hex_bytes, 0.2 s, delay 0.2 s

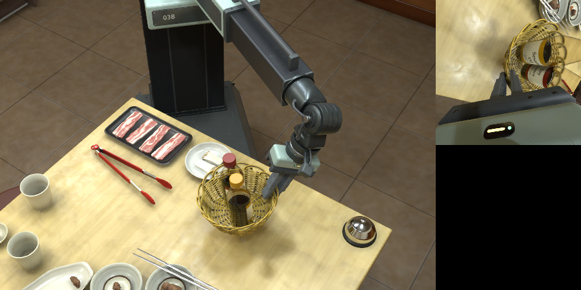R 109 1096 827, -38 92 -7, -91 -39 -15, 12. Camera 1220, -1 74 67, 100 2 0

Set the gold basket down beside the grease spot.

8047C887F8237FC800FFC
